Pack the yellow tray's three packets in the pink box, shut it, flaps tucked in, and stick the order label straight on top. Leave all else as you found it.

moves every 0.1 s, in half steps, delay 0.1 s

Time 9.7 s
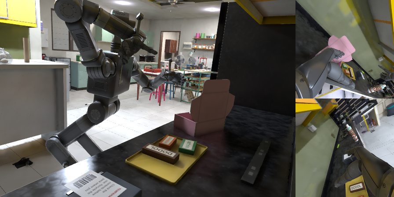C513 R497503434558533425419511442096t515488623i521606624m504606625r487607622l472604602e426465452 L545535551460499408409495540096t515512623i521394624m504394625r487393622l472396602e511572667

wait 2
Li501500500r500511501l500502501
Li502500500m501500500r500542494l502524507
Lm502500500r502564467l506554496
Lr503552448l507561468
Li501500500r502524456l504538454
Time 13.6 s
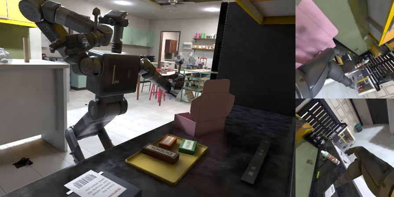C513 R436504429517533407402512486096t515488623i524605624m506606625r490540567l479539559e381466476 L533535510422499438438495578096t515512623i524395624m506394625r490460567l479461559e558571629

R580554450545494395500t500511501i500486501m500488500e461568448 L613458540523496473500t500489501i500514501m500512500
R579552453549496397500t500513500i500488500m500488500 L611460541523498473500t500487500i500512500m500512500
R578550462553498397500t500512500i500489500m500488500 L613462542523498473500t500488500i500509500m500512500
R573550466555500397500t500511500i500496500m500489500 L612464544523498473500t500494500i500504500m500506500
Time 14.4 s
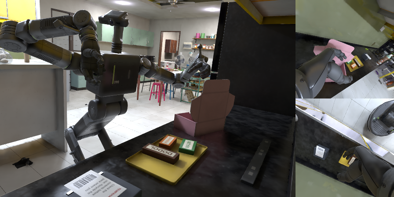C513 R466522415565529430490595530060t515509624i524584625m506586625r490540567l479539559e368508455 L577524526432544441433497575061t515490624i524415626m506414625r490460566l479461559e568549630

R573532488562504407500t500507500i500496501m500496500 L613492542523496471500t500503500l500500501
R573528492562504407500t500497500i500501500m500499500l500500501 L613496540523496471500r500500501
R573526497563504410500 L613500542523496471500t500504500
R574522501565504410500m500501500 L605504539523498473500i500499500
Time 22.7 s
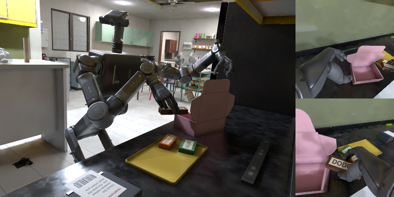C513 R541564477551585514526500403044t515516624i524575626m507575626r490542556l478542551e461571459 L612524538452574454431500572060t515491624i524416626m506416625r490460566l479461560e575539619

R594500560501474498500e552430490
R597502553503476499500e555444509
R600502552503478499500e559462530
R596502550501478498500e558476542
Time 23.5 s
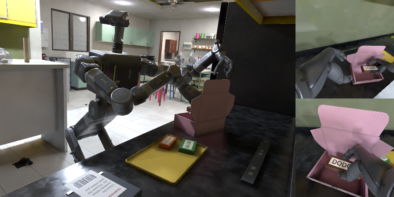C513 R577566498544585529554501416044t515516624i524575626m507575626r490542556l478542551e480557467 L612524538452574454431500572060t515491624i524416626m506416625r490460566l479461560e575539619

R504496502
hold
hold
hold
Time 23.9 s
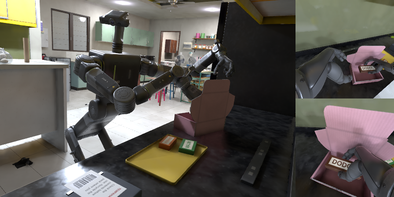C513 R579566499544585529555500416044t515516624i524575626m507575626r490542556l478542551e480557468 L612524538452574454431500572060t515491624i524416626m506416625r490460566l479461560e575539619

R496536498
R494574498500498500500
R494598498
R496590498e478542506
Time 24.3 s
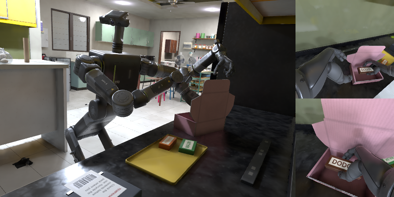C513 R579578498544585530555501417044t515516624i524575626m507575626r490542556l478542551e477563469 L612524538452574454431500572060t515491624i524416626m506416625r490460566l479461560e575539619

R497566501
R497542501t501509499i500496499m500496499r500501500
R498520499t500503500i500499500m500498500
R496508498t500499500i500501500m500501500r500499500
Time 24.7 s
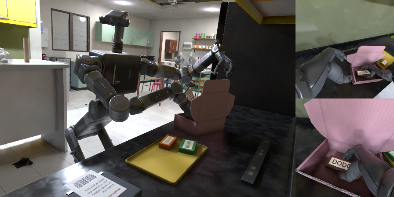C513 R579588499544585530556500417045t515516624i524576626m507576626r490543556l478542551e475568469 L612524538452574454431500572060t515491624i524416626m506416625r490460566l479461560e575539619

Rt500499500i500501500m500501500r500499500
Rt500498500i500502500m500502500
Rt500498500i500503500m500502500
Rt500496500i500506500m500505500r500500501l500499501
Rt500497500i500504500r500498503
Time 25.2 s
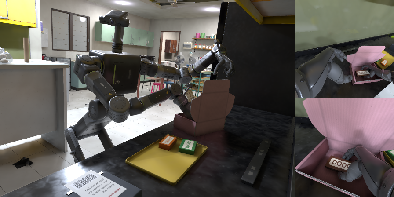C513 R579588498544585530556500417050t515513625i524579626m507578626r490542556l478542551e474568469 L612524538452574454431500572060t515491624i524416626m506416625r490460566l479461560e575539619

Rt500499500r500499506l501498505
R498476499r500499504l501499503
R498434499r500500503l501498504
R496396500r500500502l500499504e525450491
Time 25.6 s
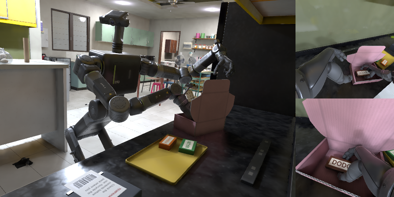C513 R579586498544585530555500417055t515511625i524582626m507582626r490540561l478540555e475566469 L612524538452574454431500572060t515491624i524416626m506416625r490460566l479461560e575539619

R492384499r500500502e529440488
R473402486500498500500i500501500r500500502
R444432467500494500500r500500502l501500502
R416462448500492500500r500500502
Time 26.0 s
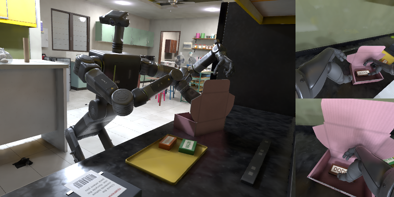C513 R576567497544585530556500417056t515512625i524582626m507582626r490540564l478539559e476558464 L612524538452574454431500572060t515491624i524416626m506416625r490460566l479461560e575539619

R403482441500490500500r500500502
R402490440500490500500e415510435
R400492439500488500500
R403494437500488500500
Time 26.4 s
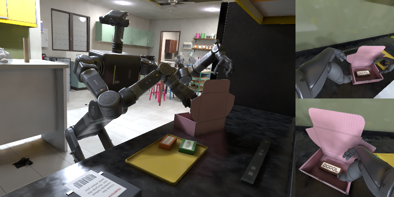C513 R558563486542585533561500421056t515512625i524583626m507582626r490540566l479539560e460560452 L612524538452574454431500572060t515491624i524416626m506416625r490460566l479461560e575539619

R405498433499486502500
R413502423499484502500
R423506415500482500500
R439514404500478500500
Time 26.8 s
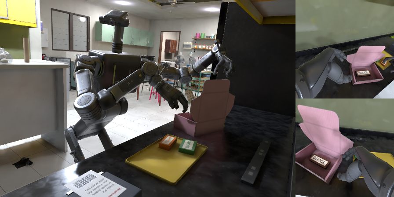C513 R540563473539585536569500427056t515512625i524583626m507582626r490540566l479539560e438562443 L612524538452574454431500572060t515491624i524416626m506416625r490460566l479461560e575539619

R454520400500474500500
R468524393500472500500
R476528389500470500500
R481528392500472500500
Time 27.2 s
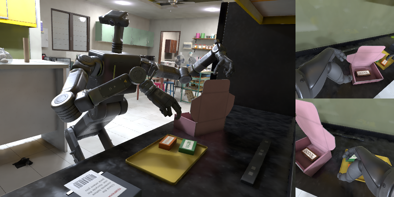C513 R531567453532585542580500440056t515512625i524583626m507582626r490540566l479539560e423560440 L612524538452574454431500572060t515491624i524416626m506416625r490460566l479461560e575539619

R483526399500474500500
R486520422500478500500
R490512452498486499500
R496504479498492499500
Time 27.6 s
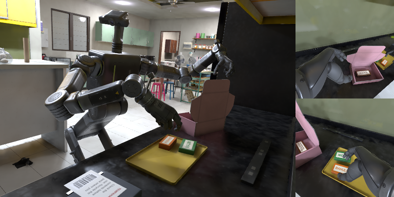C513 R528572436524584548589501454056t515512625i524583626m507582626r490540566l479539560e422559440 L612524538452574454431500572060t515491624i524416626m506416625r490460566l479461560e575539619

hold
hold
hold
hold
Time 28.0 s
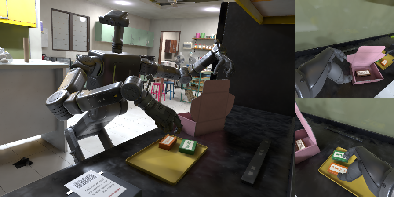C513 R528572434523585548590500456056t515512625i524583626m507582626r490540566l479539560e423559440 L612524538452574454431500572060t515491624i524416626m506416625r490460566l479461560e575539619

hold
R497500501
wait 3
R505534518500502500500
R512568533e494528513
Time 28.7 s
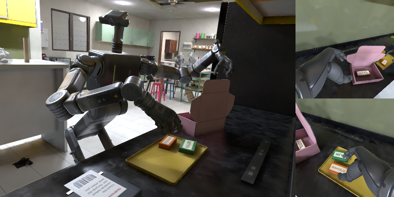C513 R528573434523585547590500456056t515512625i524583626m507582626r490540566l479539560e423560440 L612524538452574454431500572060t515491624i524416626m506416625r490460566l479461560e575539619

R510582533
R504566515t500503500i500498500m500496500
R498542504t500505500i500495500m500494500
hold
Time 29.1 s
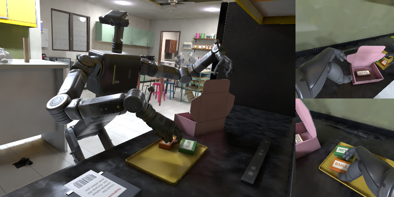C513 R530587439523585547589500455053t515513625i524582626m507580626r490540566l479539560e422565443 L612524538452574454431500572060t515491624i524416626m506416625r490460566l479461560e575539619

R498502499t500504500i500495500m500494500
Rt500504500i500494500m500494500
Rt500499500i500494500m500497500
R497498501i500494500m500500499
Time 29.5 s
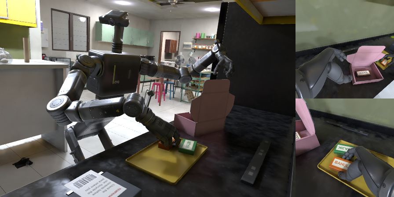C513 R530589439524585547589500455044t515516625i524575626m507574626r490540566l479539560e422566443 L612524538452574454431500572060t515491624i524416626m506416625r490460566l479461560e575539619

Rt500504500i500498500m500497499
R497474501t500511498i499498499m499495498r500500498l500501498
R498434504t501515498i499496499m499493499r500500497l501500497
R500408520501506498500l501500497
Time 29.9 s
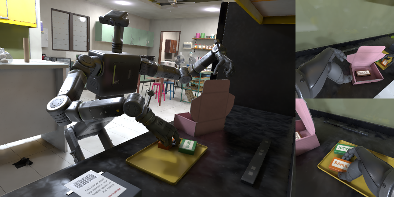C513 R530586439523585547589500455042t515516624i524574626m506573625r490540565l479539559e422564442 L612524538452574454431500572060t515491624i524416626m506416625r490460566l479461560e575539619

R501410548500514500500m500493498r500500497l501500497
R504430578500522500500r500500497
R504448597500528500500l500500497
R509462606500530500500t500512498r500500497
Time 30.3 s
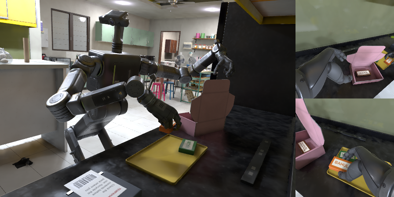C513 R531571449528585544584500446041t515517624i524574626m506573625r490540561l479539556e424561441 L612524538452574454431500572060t515491624i524416626m506416625r490460566l479461560e575539619

R516468609500530500500
R529474604501528498500r500501497l500501498
R544480600503526499500
R562486590502522501500e610500532
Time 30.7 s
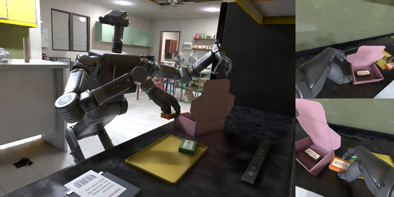C513 R536565469537585538572500431041t515517624i524574626m506573625r490540558l479540553e437563444 L612524538452574454431500572060t515491624i524416626m506416625r490460566l479461560e575539619

R575490578500518500500r500501499l500501499e612494538
R584498569500514500500e609494545
R587502561500512500500e602494552
R590504558500510500500r499501499l500501499e595490558
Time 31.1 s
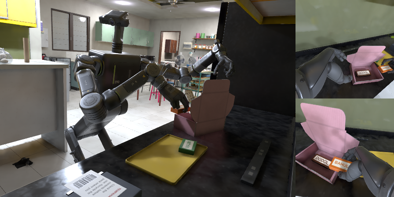C513 R552564484541585534563500423041t515517624i524574626m506573625r490541557l478541552e459562452 L612524538452574454431500572060t515491624i524416626m506416625r490460566l479461560e575539619

R593502557501510498500e590486563
R589506556501510498500e585486565
R584504553501510498500e576482566
R565502541500508500500e558484553
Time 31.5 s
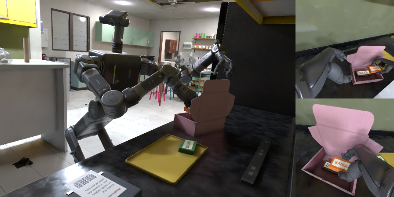C513 R570566495543585531558500419041t515517624i524574626m506573625r490542556l478542551e475559464 L612524538452574454431500572060t515491624i524416626m506416625r490460566l479461560e575539619

R541498526e537488536
R518500510e516496518
R504498502501502498500e506498507
hold
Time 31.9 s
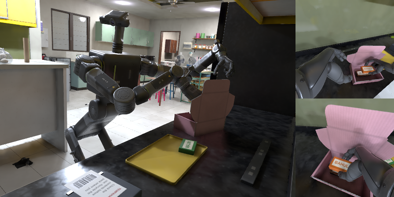C513 R578566500544585530556500417041t515517624i524574626m506573625r490542556l478542551e480557468 L612524538452574454431500572060t515491624i524416626m506416625r490460566l479461560e575539619

hold
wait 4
R496496498
hold
hold
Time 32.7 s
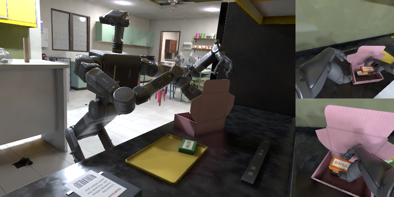C513 R578566499544585530555500417041t515517624i524574626m506573625r490542556l478542551e480557468 L612524538452574454431500572060t515491624i524416626m506416625r490460566l479461560e575539619

hold
R496528500498500499500
R495560502
R495576502
R496564500
